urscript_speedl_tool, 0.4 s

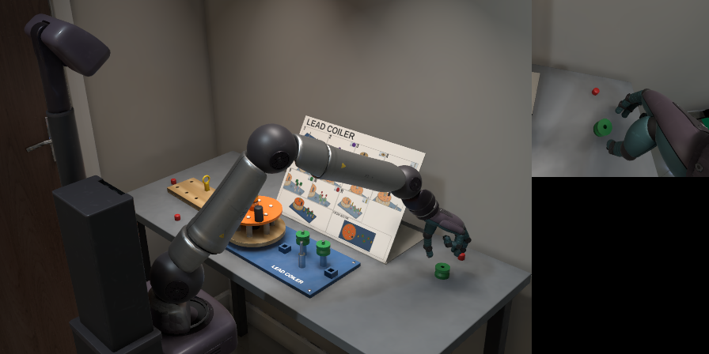R 391 856 1302, 0 100 0, 99 0 14, 49, tips 15 15 124, 24 79 126, 7 79 126, -10 40 66, -21 39 60. Base. Camera 1733, -2 44 90, 100 5 0

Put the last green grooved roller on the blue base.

speedl(in_tool([0.005, 0.003, 0.015, 0.00, -0.01, -0.10]), a=5)
rq_move(123)
set_thumb([0.000, 0.000, 0.000])
set_index([0.000, 0.000, 0.000])
set_middle([0.000, 0.000, 0.000])
set_ring([0.000, 0.000, 0.000])
set_little([0.000, 0.000, 0.000])
set_base([0.000, 0.000, 0.000])
